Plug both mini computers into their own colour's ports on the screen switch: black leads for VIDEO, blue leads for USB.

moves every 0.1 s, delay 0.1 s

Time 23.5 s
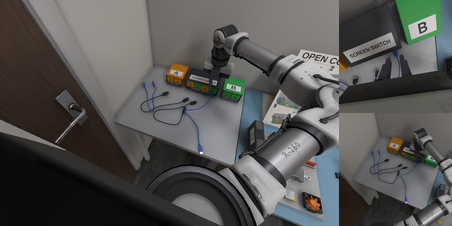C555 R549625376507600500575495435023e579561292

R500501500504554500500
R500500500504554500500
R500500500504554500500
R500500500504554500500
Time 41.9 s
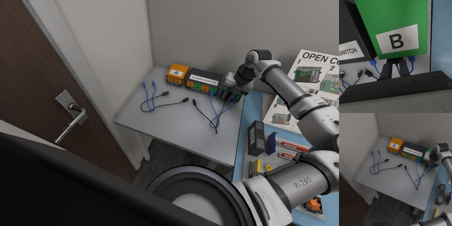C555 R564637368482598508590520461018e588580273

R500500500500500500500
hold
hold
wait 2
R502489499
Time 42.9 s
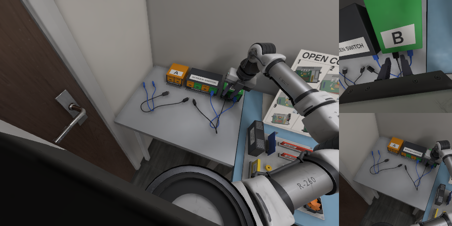C555 R563628367485599506593516466026e587572275

R471493502497484491500
R470499503498484490500
R470500504499484490500
R470501503499484490500e489493521
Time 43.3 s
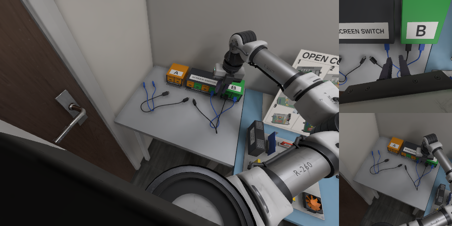C555 R551625368499600501599502488019e584567284

R470502503499484490500e488495522
R469508504500484491500
R469515504501485492500
R475519503501489494500
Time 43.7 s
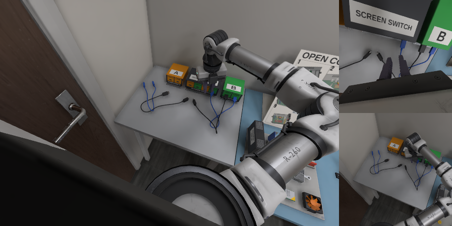C555 R538628370513599501599487511019e578566294

R483519502501493496500
R492512501
hold
R500500500
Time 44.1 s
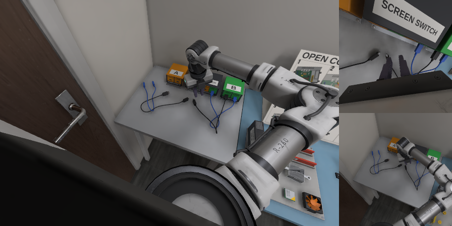C555 R532634371518598504596482520019e576567297

hold
R500501499
R496503497500500498500
R491505494501500495500
R487508491502500493500
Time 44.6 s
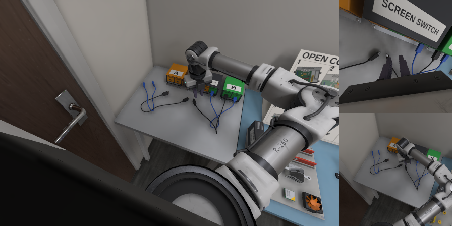C555 R530635370519598504596480520019e576567298

R486510489502500493500
R490510492501500495500
R495510496500500497500
R498509498
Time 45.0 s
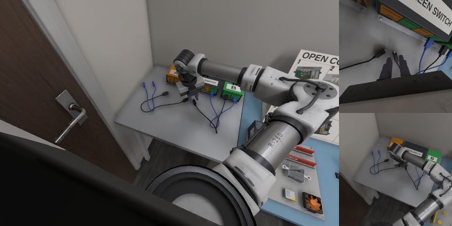C555 R526639366528596506594471519019e573567301

R499509499500500498500
R501507500502500493500
R503506501503500488500
R506506502502499491500
